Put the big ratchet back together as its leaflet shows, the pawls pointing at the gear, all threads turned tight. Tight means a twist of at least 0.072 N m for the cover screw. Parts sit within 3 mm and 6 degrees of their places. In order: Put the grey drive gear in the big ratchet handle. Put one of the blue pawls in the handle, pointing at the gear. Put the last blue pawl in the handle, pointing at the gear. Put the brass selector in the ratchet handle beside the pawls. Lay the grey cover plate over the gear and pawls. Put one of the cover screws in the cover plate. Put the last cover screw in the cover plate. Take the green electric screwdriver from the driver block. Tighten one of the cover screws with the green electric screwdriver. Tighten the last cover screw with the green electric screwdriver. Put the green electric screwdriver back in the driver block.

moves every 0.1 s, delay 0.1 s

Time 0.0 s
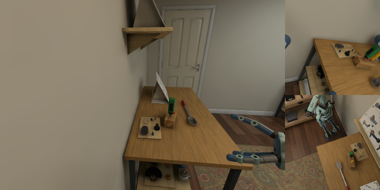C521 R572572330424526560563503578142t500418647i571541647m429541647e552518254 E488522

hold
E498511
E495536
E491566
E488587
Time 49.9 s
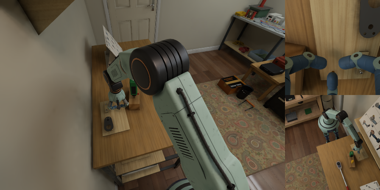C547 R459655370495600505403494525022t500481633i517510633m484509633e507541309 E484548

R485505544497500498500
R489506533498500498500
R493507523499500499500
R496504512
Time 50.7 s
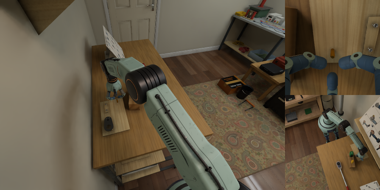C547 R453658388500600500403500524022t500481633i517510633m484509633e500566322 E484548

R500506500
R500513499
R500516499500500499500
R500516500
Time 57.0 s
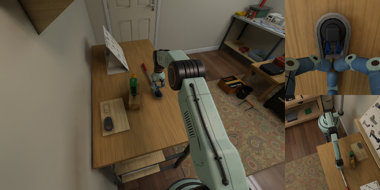C547 R523661414501600498403502524005t500490632i510505632m491505632e534568336 E484548

R500506500499500500500
R499506500
R499505500
R500505500
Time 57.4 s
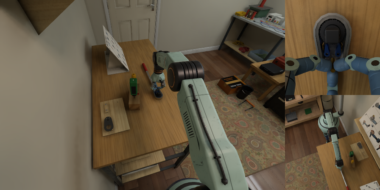C547 R523664414501600497403502525005t500490632i510505632m491505632e534571336 E484548

R500506500
R500506500
R500505500
R500505500
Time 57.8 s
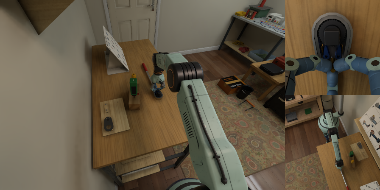C547 R523666414501600497403502525005t500490632i510505632m491505632e534572337 E484548

R500505501
R500505501
R500503500
hold
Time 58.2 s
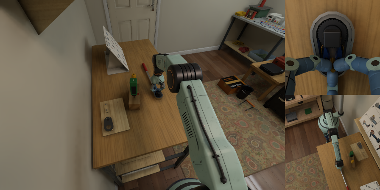C547 R523668415501600497403502525005t500490632i510505632m491505632e534573337 E484548

hold
R500500500t500502499i496499498m503498498
Rt500501499i499500499m501499499
Rt500499500i501500500m499501500
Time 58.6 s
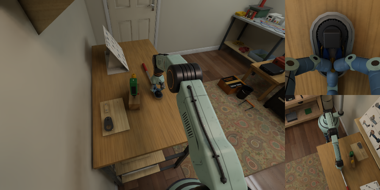C547 R523668415501600497403502525005t500490632i509506633m491505632e534573337 E484548

Rt500497500i503501500m497502500
Rt500495500i504502500m496503500
hold
Rt500497500m498501500
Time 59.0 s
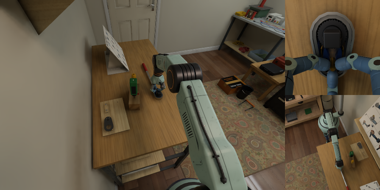C547 R523668415501600497403502525014t500485633i513507633m487508633e534573337 E484548

Rt500498500
hold
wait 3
R500490500t500488500i510506500m490506500
R500479499501500500500t500483504i520512509m479512509
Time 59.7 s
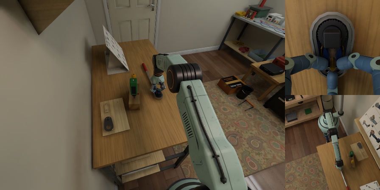C547 R523667414501600497403502525020t500481633i516509633m485509633e534572337 E484548

R501472491503498501500t500481508i519511509
R502472479505496501500t500486508
R504478463506492501500
R505487449506489501500
